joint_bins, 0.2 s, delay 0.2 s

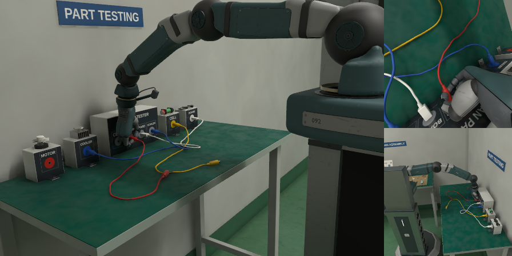R joints 86 75 44 50 -111, 71 -708 836, -54 -40 -74, 73 21 -64, 0, tips 23 36 106, 19 57 107, 6 45 63. Torso joints 671. Base. Camera 734 239 1148, -69 -69 -24, -70 71 -3

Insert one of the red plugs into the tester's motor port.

128 130 123 131 128 0 128 128 128 128 128 128 128 128 128 128 128 128 128
